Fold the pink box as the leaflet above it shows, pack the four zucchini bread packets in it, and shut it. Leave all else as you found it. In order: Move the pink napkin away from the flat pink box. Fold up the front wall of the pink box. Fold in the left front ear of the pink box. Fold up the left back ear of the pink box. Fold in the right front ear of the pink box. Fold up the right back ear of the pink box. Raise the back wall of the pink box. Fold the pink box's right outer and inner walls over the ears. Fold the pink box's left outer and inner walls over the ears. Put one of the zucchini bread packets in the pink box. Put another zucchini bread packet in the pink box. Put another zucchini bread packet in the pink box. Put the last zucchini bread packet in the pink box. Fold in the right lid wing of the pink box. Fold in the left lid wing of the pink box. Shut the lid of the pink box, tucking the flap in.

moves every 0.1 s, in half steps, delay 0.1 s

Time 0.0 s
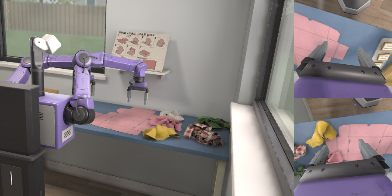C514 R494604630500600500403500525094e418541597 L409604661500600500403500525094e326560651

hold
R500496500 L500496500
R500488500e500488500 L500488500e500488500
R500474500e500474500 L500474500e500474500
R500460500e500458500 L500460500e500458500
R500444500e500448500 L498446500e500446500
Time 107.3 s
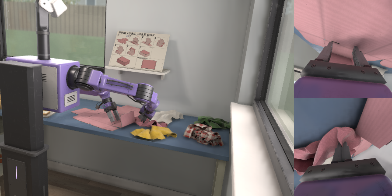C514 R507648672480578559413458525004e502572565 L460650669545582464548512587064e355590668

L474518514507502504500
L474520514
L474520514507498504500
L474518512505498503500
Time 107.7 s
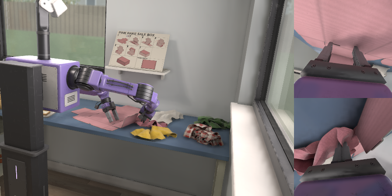C514 R507648672480578559413458525004e502572565 L457650670546582466550508587064e352591670

L477518511505498503500
L479518511505498503500
L481518510
hold
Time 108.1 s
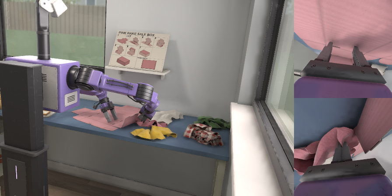C514 R507648672480578559413458525004e502572565 L455650671547583470550504587064e348591672

hold
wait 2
R508504500 L492510506
R506502501 L492502506499496506500
R504502501 L494494507499494506500e495498503
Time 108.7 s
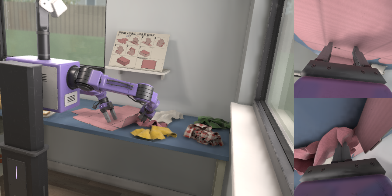C514 R507648672480578559413458525004e502572565 L454651671547583470550503587064e347591673

R501500502 L500488508499488504509
L514486510501476502500
L526488512503462503508
L533494516506450501500
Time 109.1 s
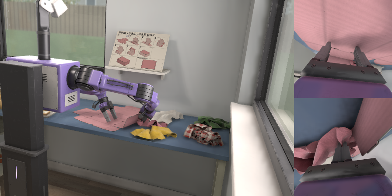C514 R507647673481578559413459526004e502571565 L455649673548584473543504590080e347590674

L538496520506444501508e519480498
Re499508498 L538500522508444502500e522484493
L536502521506446501500
L527508517506458501500
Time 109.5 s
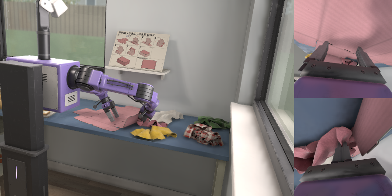C514 R507647673481578559412459526004e502572564 L460649675551585490517501599088e350587673

L518514511504472499500
L509520504
L503522503
L500518502
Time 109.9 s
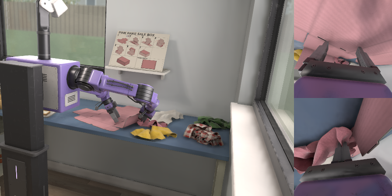C514 R507647673481578559412459526004e501572564 L463651677552585500501499600088e352586672

L500514502
hold
L500514502501500502500
hold
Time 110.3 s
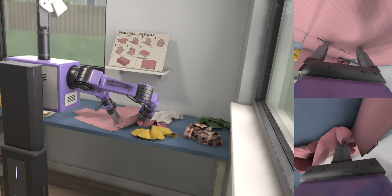C514 R507647673481578559412459526004e501572564 L463651677553585500501500600088e352587672

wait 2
R501504504496502499500
R500502508494504499500 L500516502
R499502514489508495500 L500518502
R498502518485512494500 L500520502
R497502522483514494500 L500522502
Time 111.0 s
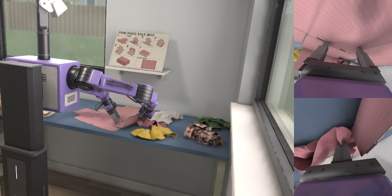C514 R507647673483580557413461529004e502573566 L463651677553585500501500600088e352587672

R498502524483514494500
R500502525483514494500
R500502525483516494500
R500502525481514493500
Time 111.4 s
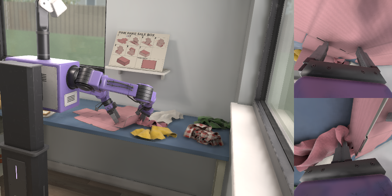C514 R506647676489586551414466538004e502574571 L463651677553585500501500600088e352587672

R498502524482514491500
R495502521482510491500
R493504519482508491500
R491504518482508491500
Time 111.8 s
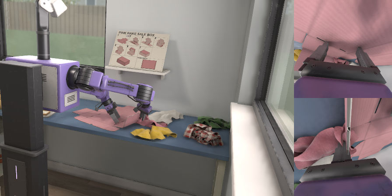C514 R505647679496590543415474547003e501575576 L463651677553585500501500600088e352587672

R489506518482506491500
R489506520481506493500
R491506518481506493500
R493506519485504494500
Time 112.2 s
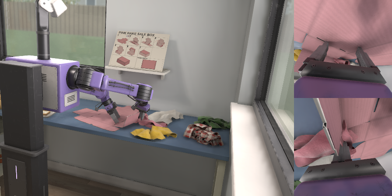C514 R503647682501594534416482551003e500575583 L463651677553585500501500600088e352587672

R498506518489504495500
R502506519
R505506520
R507506520
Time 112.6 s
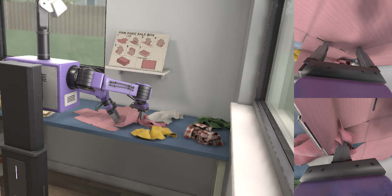C514 R503647684504596528417488554003e499576587 L463651677553585500500500600088e352587672

R507506520
R507506520 L498524500
R507506520
R508506518
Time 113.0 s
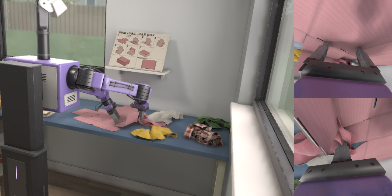C514 R503648686504596527417488554003e499576590 L463651677553585501499500600088e352587672

R508506516
R507506514
hold
hold
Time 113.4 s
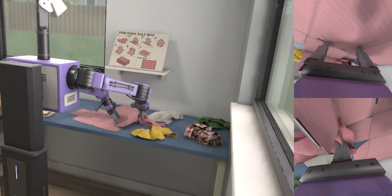C514 R504648687504596527417488554003e498577591 L463651677554584501499500600088e352587672

hold
R505504503502498500500
R508504500501496502500
R512504493501492506500
R513504487500490510500
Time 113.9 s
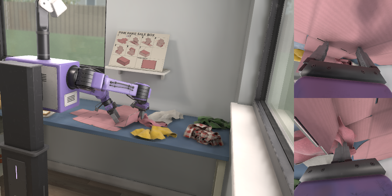C514 R504648687503596528416487553003e498577591 L463651677554584501499500600088e352587672

R514504483499488512500
R515506481497486512500
R515506479497488512500
R513506479498490510500
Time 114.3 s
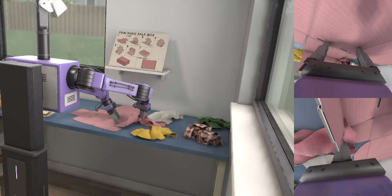C514 R506648685496596527414483548003e499576589 L463651677554584501499500600088e352587672

R513508479498494508500e503506488
R513508479498496508500e502508484
R513510479497498505500
R513510479497498505510
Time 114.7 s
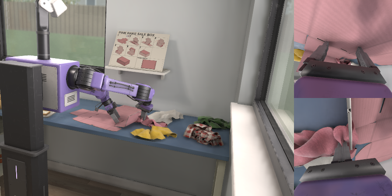C514 R507648681490596526413479545003e499577586 L463651677554584501499500600088e352587672

R513510481497500505503
R512510484497500505509
R511506490
R508506494
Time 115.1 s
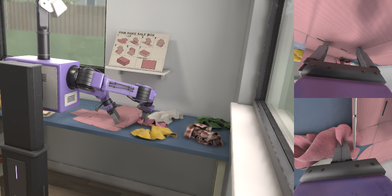C514 R509649678488596525414477545018e500577585 L463651677554584500500500600088e352587672

hold
hold
hold
hold
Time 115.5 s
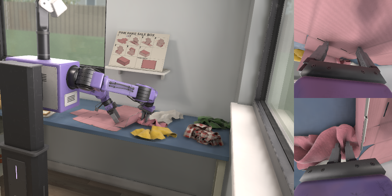C514 R509650677487596524414477545018e500577585 L463651677554584500500500600088e352587672

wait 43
R501502502500500500512
hold
hold
hold
hold
hold
hold
hold
hold
hold
hold
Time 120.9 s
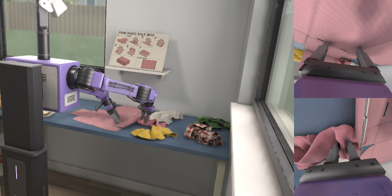C514 R509649677487596524414477545030e500577585 L463651677554584500500500600088e352587672

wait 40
R504498501
R506490499501498502500
R511472498503498505500
R514456495504498507500
R516440492506498510500
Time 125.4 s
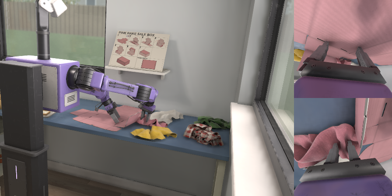C514 R510646677486596525414475544030e500576583 L463651677554584500500500600088e352587672

R517430488505498512505
R515424481507498514500
R510422474506498516507
R502424466508498516500
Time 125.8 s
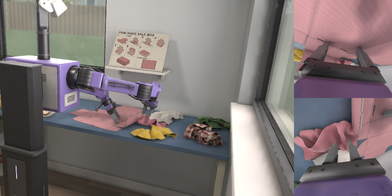C514 R512635674480594529415469543042e502572579 L463651677554584500500500600088e352587672

R490432456508498516500
R470454447507502512500
R450480436506504510500
R433500430505508505500
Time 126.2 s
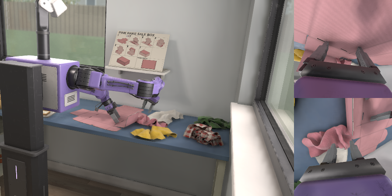C514 R509626667474591533417461541042e502567568 L463651677554584500500500600088e352587672

R427512427503508505500
R432514434503508503500
R443514447501506502500
R463510466501504502500
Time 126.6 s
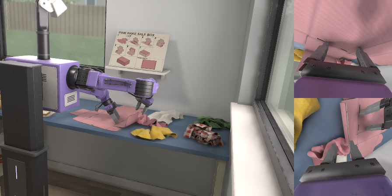C514 R498627656474590536420459544042e501563555 L463651677554584500500500600088e352587672

R480508483
hold
hold
hold
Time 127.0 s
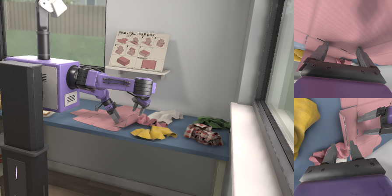C514 R495628654474589536420459544042e500562553 L463651677554584500500500600088e352587672

hold
hold
hold
R502500500
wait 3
R503502503
hold
hold
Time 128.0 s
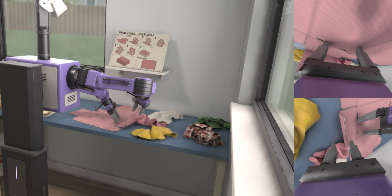C514 R495627654474589536420459544042e500562552 L463651677554584500500500600088e352587672

L498514500
L498504500
L493492502503504505500
L484480506502508509500
R495500503495500497500 L459476515504514515500e481480520
